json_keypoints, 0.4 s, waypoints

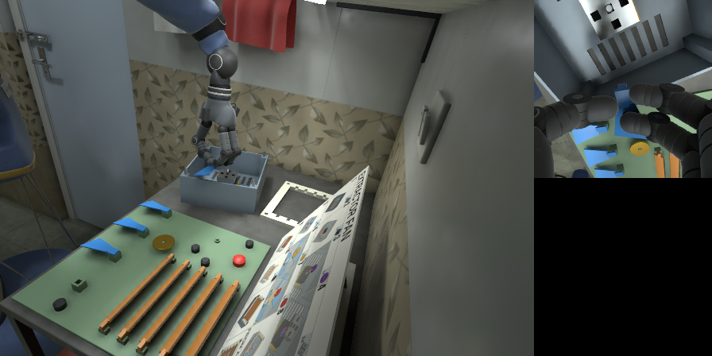R 535 -655 130, -14 -9 -99, 22 -97 6, 5, tips 0 -16 158, 15 15 161, -15 8 159. Base. Camera 142 -1279 521, 60 62 -50, 76 -65 11
{"arm": {"points": [551.2, -643.4, 248.3, 532.0, -642.5, 129.2, 537.6, -666.9, 130.7], "thumb": [0.0, -16.1, 158.4], "index": [15.2, 14.9, 160.8], "middle": [-15.2, 8.0, 158.9]}, "base": [0.0, 0.0, 0.000]}

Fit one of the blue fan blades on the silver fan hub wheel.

{"arm": {"points": [602.4, -623.8, 213.1, 582.0, -629.6, 94.6, 590.6, -647.7, 95.7], "thumb": [0.0, -12.4, 156.4], "index": [15.2, 10.2, 158.3], "middle": [-15.2, 8.2, 158.9]}, "base": [0.1, 0.0, 0.000]}
